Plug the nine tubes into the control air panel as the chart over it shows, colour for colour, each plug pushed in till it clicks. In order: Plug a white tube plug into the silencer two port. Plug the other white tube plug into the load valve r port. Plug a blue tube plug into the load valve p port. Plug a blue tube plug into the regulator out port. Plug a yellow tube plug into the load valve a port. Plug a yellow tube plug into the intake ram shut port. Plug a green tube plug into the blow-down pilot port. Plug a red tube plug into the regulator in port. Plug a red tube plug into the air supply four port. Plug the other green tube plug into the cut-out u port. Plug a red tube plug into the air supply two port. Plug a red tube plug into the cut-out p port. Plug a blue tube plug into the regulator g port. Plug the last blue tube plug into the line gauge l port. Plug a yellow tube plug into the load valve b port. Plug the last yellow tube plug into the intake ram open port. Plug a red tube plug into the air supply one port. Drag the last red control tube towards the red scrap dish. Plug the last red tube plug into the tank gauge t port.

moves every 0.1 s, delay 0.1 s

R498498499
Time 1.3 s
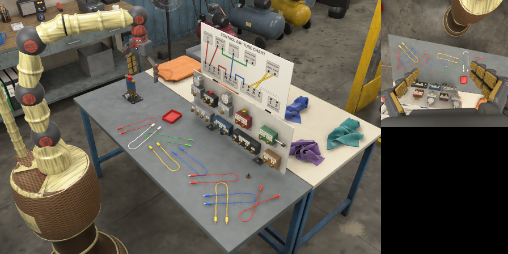C538 R447700601500600500421500561132e348641569

B501497500
B502487500
R500499499 B504475500
B507462500
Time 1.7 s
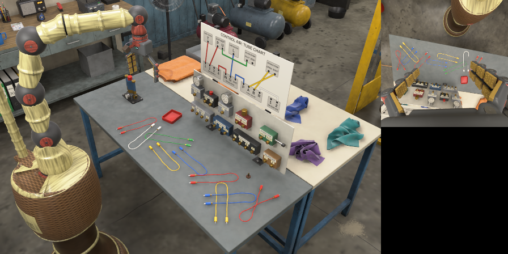C538 R449700600500600500421500561132e352641566

B509451499
B511443499
B511437500
B512434500
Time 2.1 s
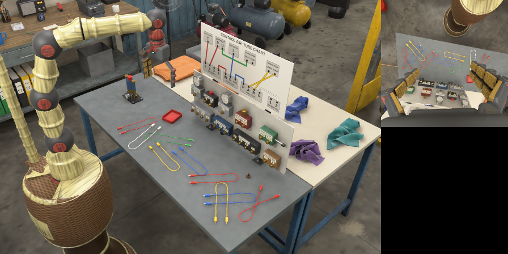C538 R471701588500600500421500561132e372642556

B512434499
B512437499
B510442500
B509450500
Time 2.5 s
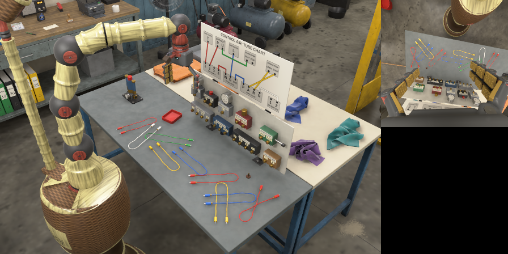C538 R495701575499600500421499561132e395641544

B507460499
B505472499
B502486500
hold
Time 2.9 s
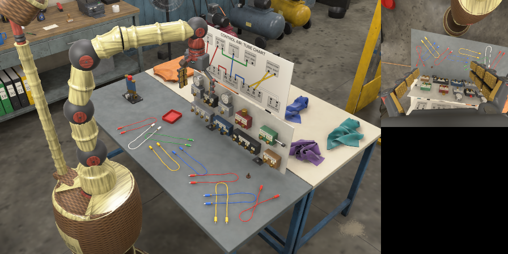C538 R506701569499600500421499561132e405641537

hold
hold
R503500498
hold
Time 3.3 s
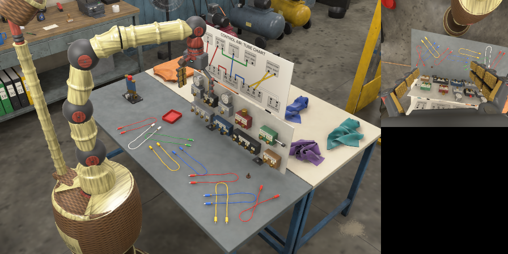C538 R505700569500600500421500561132e406642538

hold
hold
hold
hold
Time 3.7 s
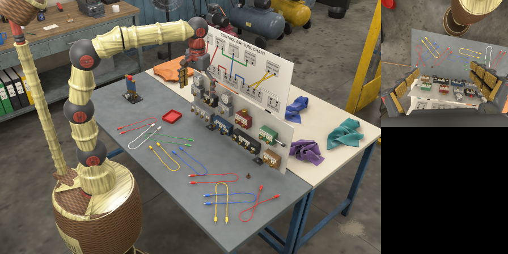C538 R505700569500600500421499561132e406642538

hold
R493507504501501499500
R485516510502503498500
R474528518503504497500
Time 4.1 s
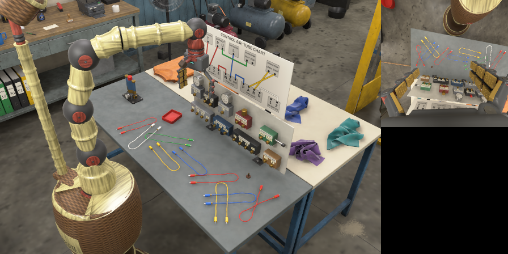C538 R503704571501600501422500563132e403641537

R466537525504506496500
R461545529505506495500
R460547530506507495500
R461547529506507495500
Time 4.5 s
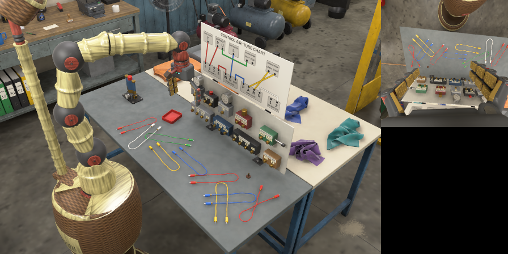C538 R489722583508599507428501570132e390642532

R463546528506507496500
R467540525505505496500
R473533521505504497500
R481523514504503498500
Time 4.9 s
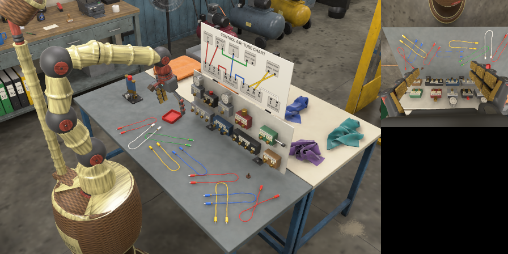C538 R475739593515598511435501576132e383644527

R488514508503502499500
R494505503
R498501500
hold
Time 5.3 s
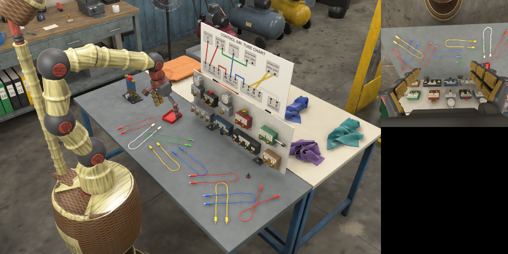C538 R472743596516598513436500577132e382644526

hold
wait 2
R500498498
R500497498
hold
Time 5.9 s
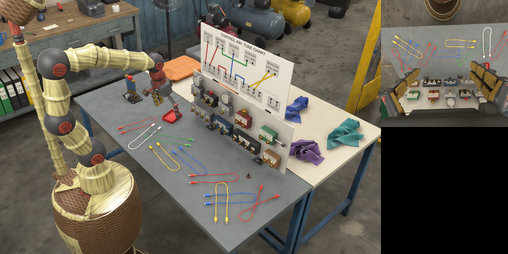C538 R472743596516598513436500577132e382644526

R499498498
hold
hold
R500500499
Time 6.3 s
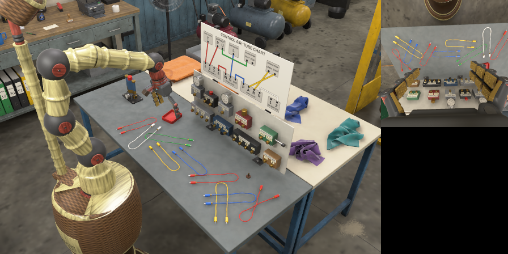C538 R472743596516598513436500577132e382644525

R500506499e502507501
R500514499e501516501
R500523498e501522501
R500526498e502522502
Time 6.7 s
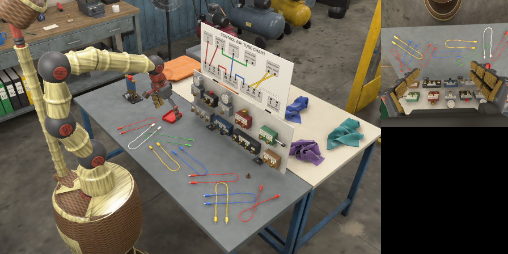C538 R472749596516598513436500577132e382649526

R500524498e502521501
R500521499e501521501
R499519499e501521500
R499519499e501521500
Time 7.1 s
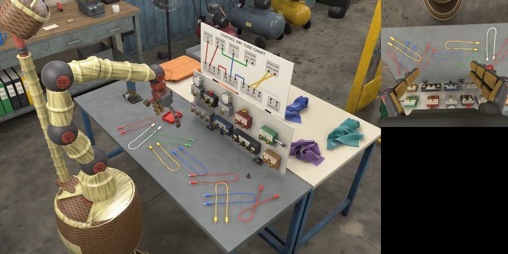C538 R472759596516598513436500577132e382658526

R500517498e500521500
R500512498e499520500
hold
hold
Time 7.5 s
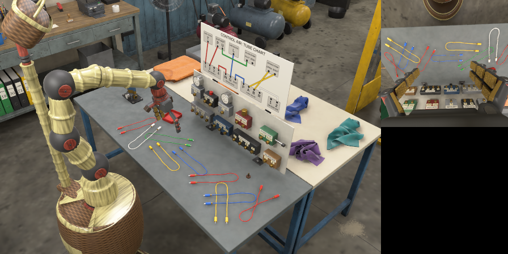C538 R472764595516598513436500577132e382666525

hold
R500500499
hold
R499501502500500500460
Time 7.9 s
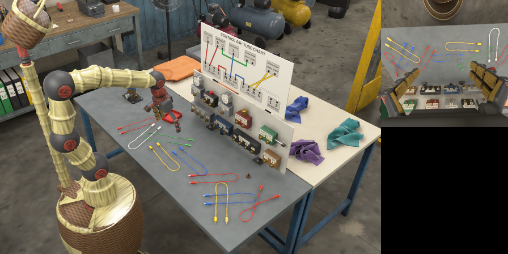C538 R472764596516598513436500577132e382665526

R496505509500499500460
R493512521500498500460
R490521535499496501500
R486528547499495501500
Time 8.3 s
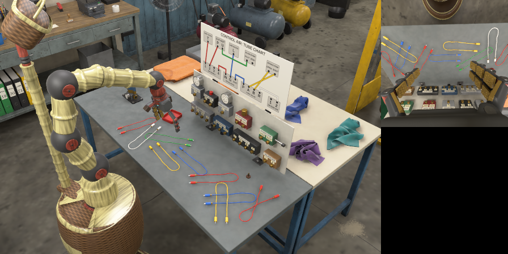C538 R469770606515598512433501575122e387665529

R484532553500494502460
R482532555500494502460
R482532555500494502460
R482532555501494501460
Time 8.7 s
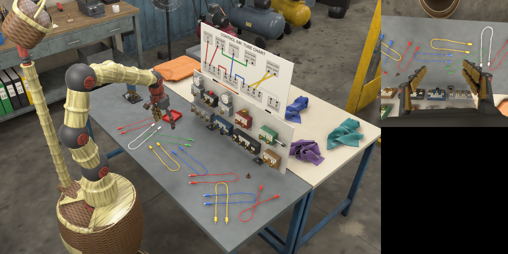C538 R463783627512599511428501570092e400667544

R482533555501494501460
R482533555500494502460
R483533556500494502460
R483533556501494502460
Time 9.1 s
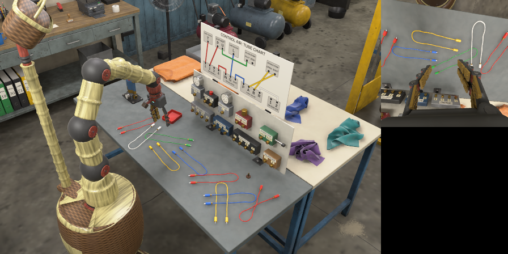C538 R456797650510599510423501564065e409672564

R483533555501494501461
R483532555500494501500
R483533555500494501500
R484535553500494502500
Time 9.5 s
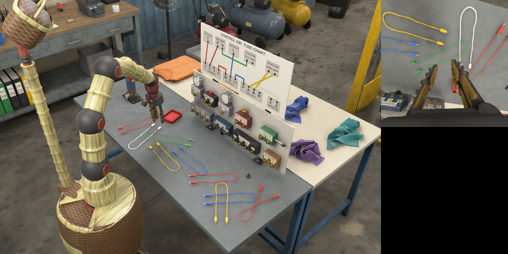C538 R449811674508599508418502557029e413683586

R486540548501495502500
R488543540501496501500
R492542526501497500500
R496536513
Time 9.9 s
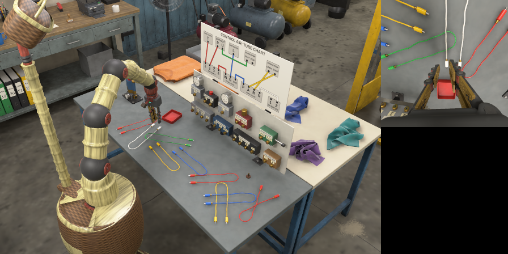C538 R444828691506600507415501552026e415696604

R499526504
R500516499
R501506499
hold
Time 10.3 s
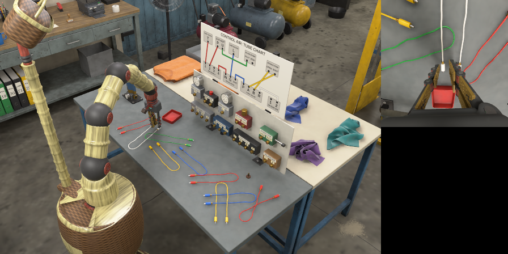C538 R443837692506599508415501552026e416701608

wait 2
R501499498
R501501498
R502503498500501500500
R503504498500502500500
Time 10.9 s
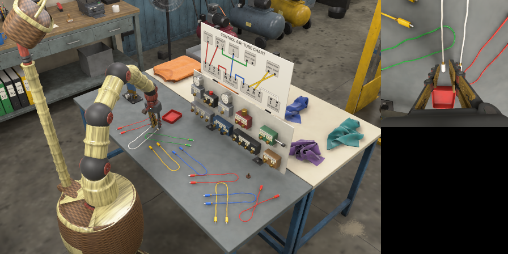C538 R444838692506599509415501552026e416701608

R503504497500503500500
R502504497
R501504498
R500504499
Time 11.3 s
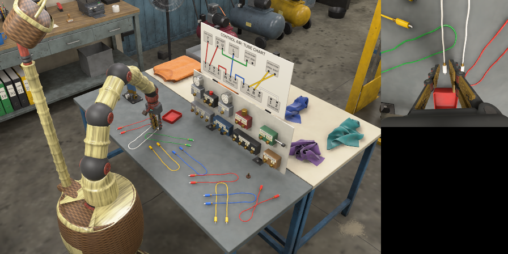C538 R445840691506599508416501555026e417703609

R500504499
R500504499
R500504498
R500498499
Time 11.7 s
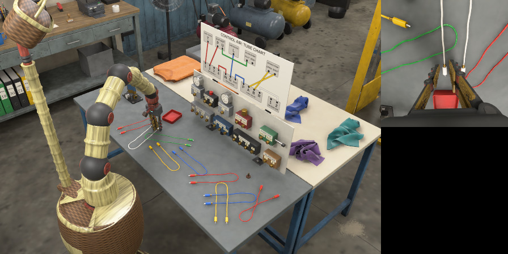C538 R444842692506599508416501555026e417704610

hold
hold
R500498498
hold
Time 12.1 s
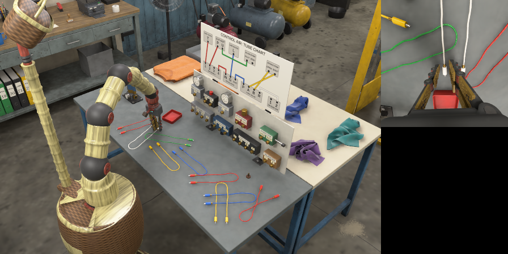C538 R445842692506599508416501555026e417704610

hold
R500499499501500500473
hold
hold
hold
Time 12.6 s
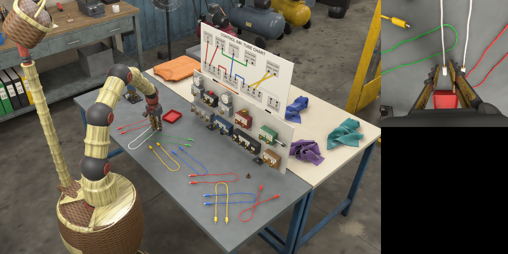C538 R444842692506599509416500555025e417704610

hold
R501499498500500500500
hold
hold
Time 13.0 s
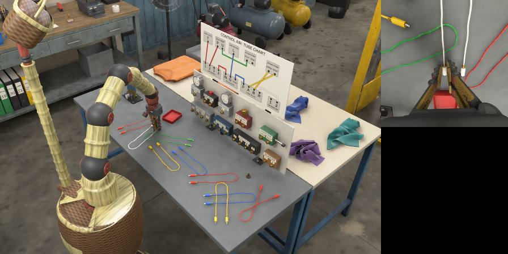C538 R445842691506599509416500555012e417704610

hold
R500487499
R500474499
R499455501
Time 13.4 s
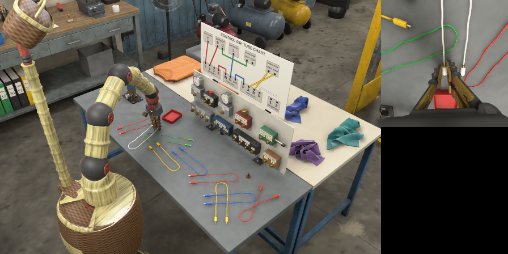C538 R445838692506599509416500555011e416701608

R498443501501499499500
R498433505502499499500
R498430506502499499500
R497430507502499499500
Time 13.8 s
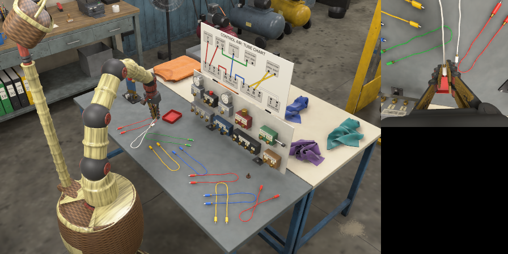C538 R444813693507599512416500554011e413690599

R497430507502498498500
R497430507502498498500
R497429507503498498500
R497429507503499499500
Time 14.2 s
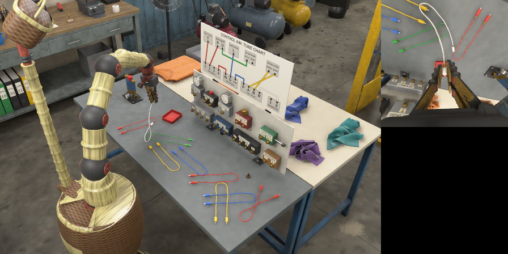C538 R442785697510598516414500551011e409682590

R497429507503499499500
R497431507503498498500
R497433507502498498500
R497438506502498499500
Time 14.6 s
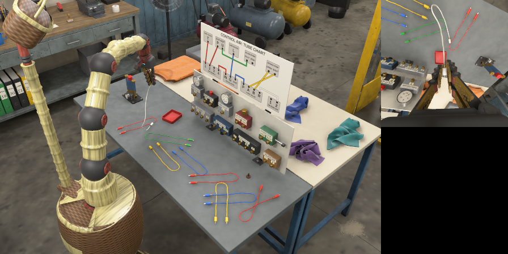C538 R441757700512597520413500549011e406677585

R498443505502499499500
R499449504503499499500
R499451503
R502453501502499499500
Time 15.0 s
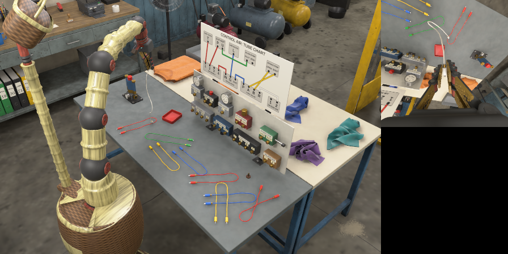C538 R440736702512597523412500548011e406675584

R505453499502500498500
R509455495502501499500
R514457490502501499500
R523465482502502499500
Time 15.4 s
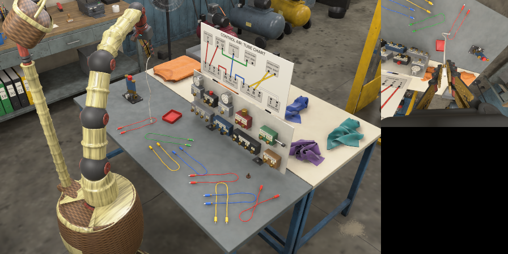C538 R444718701514596525412500548011e407674584

R530475475501504499500
R534485470501505500500
R535491469500505500500
R535497469500505499500
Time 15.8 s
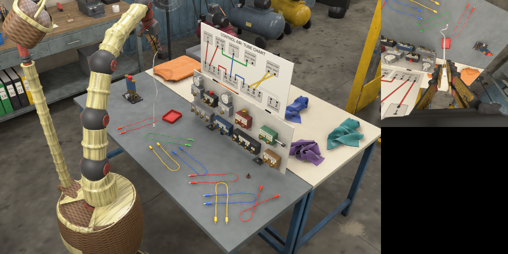C538 R457711690516595526415499553011e410672577

R535499470500505499500
R535500469499505500500
R536500468499505500500
R536501468499505500500
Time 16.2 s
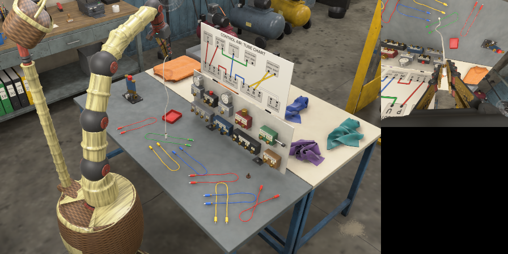C538 R473712677518595524420500560011e412670570

R536501468500505499500
R535501468500505499500
R535501468500505499500
R535501468499505500500
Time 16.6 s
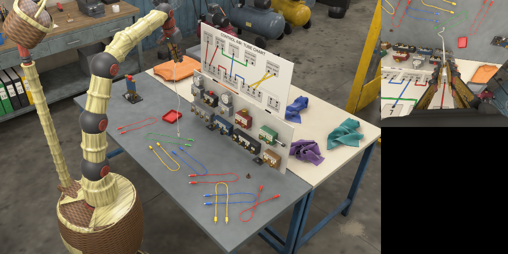C538 R486713666520595524423500564011e414668565

R536501468499505500500
R536501469500505500500
R536501468500505499500
R535501468500505499500
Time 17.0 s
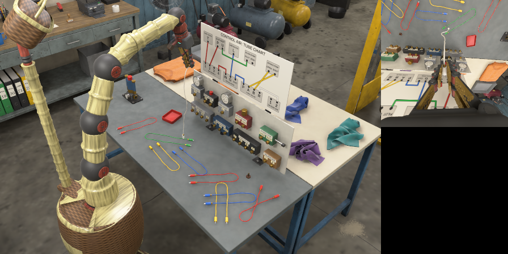C538 R501714654521595522428499569011e418668561

R535500468499505500500
R535501469499505500500
R536502469499505500500
R535505468500505499500
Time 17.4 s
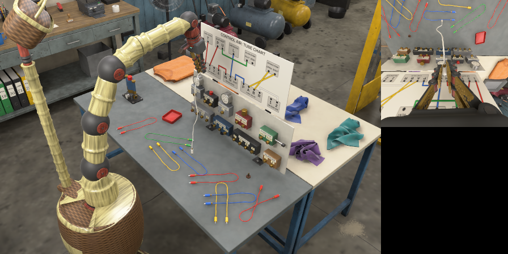C538 R516715641522596520433500574011e423669560

R534506468500504500500
R532508468499503500500
R531511469
R531515470499502500500
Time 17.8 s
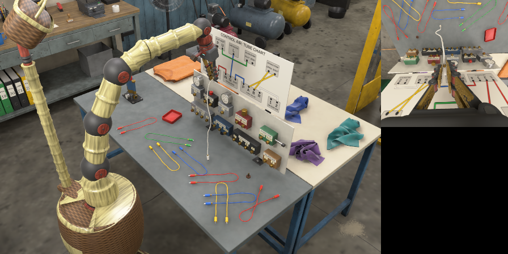C538 R530719629522596519436500577011e429671558

R529517470498501501500
R527521470498500501500
R524524471498498501500
R522528472498497502500
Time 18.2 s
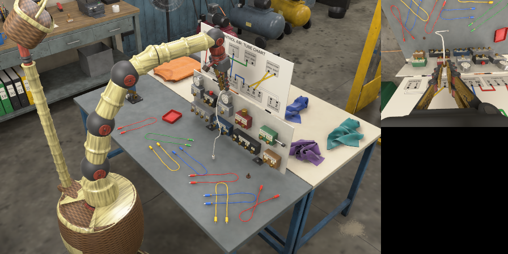C538 R543730615519597517435500576011e436673556

R521528473498497502500
R520530474498497502500
R519532474497496502500
R519533474497495502500
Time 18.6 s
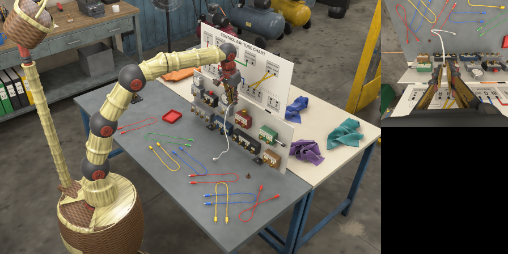C538 R551741606515598515432499573011e443677554

R519534473497495502500
R520538471497496502500
R520543469497497502500
R519549468498499501500
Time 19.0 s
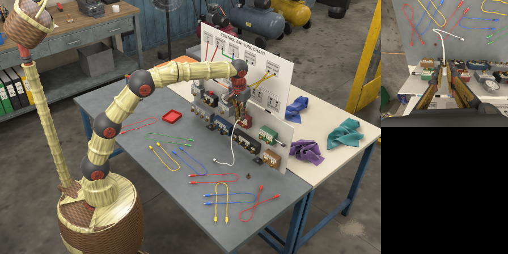C538 R560758594511599512428499569011e452682553

R518552467498501501500
R515555468498503501500
R513556469498505501500
R510558470498507500500
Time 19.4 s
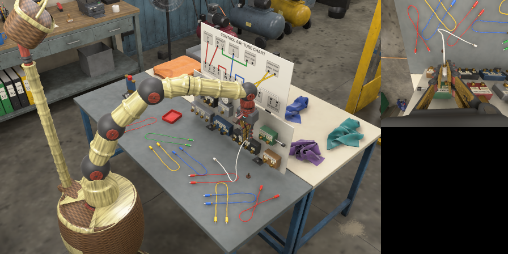C538 R568784579508599509431499572011e461689550

R508559472498508500500
R510560476499509500500
R516560483499508500500
R525556495499505500500
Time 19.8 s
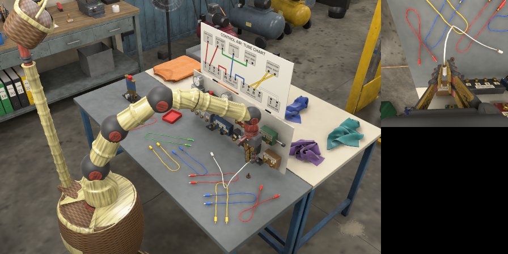C538 R572806571508599507439499579011e471699548

R533548508
R534535518500499499500
R531521522500497499500
R522509519500497498500
